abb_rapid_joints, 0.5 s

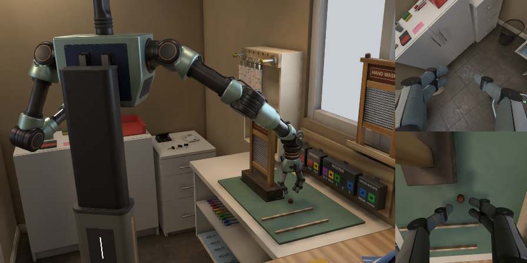R joints -22 59 57 76 -53 26, 231 -689 72, 2 -3 -100, 50 -87 3, 28, tips 0 -23 146, 12 22 147, -12 22 147. L joints -24 16 132 0 -72 84, 419 306 243, 60 14 -79, -19 -93 -31, 49, tips 0 33 145, 12 -33 146, -12 -33 146. Torso joints 930. Base. Camera -1275 -587 803, 94 18 -30, 18 -98 -3
T_ROB_R: MoveAbsJ [-22.4,59.1,57.0,75.7,-52.8,25.6], vmax, fine, tool0;
T_ROB_R: g_MoveTo 28.1;
T_ROB_R: Set_thumb [0.0,-23.3,145.5];
T_ROB_R: Set_index [11.5,22.1,146.7];
T_ROB_R: Set_middle [-11.5,21.8,146.9];
T_ROB_L: MoveAbsJ [-24.0,16.1,132.0,-0.1,-71.9,84.4], vmax, fine, tool0;
T_ROB_L: g_MoveTo 48.9;
T_ROB_L: Set_thumb [0.0,33.3,145.0];
T_ROB_L: Set_index [11.5,-32.5,146.2];
T_ROB_L: Set_middle [-11.5,-32.9,146.4];
Set_torso [930.2];
Set_base [0.0,0.0,0.0];

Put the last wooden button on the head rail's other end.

T_ROB_R: MoveAbsJ [-19.6,57.1,54.2,73.9,-53.3,23.8], vmax, fine, tool0;
T_ROB_R: g_MoveTo 28.2;
T_ROB_R: Set_thumb [0.0,-23.7,145.6];
T_ROB_R: Set_index [11.5,22.0,146.8];
T_ROB_R: Set_middle [-11.5,21.7,147.0];
T_ROB_L: Set_thumb [0.0,33.5,145.0];
T_ROB_L: Set_index [11.5,-32.6,146.2];
T_ROB_L: Set_middle [-11.5,-32.7,146.3];
Set_base [0.0,0.1,0.0];
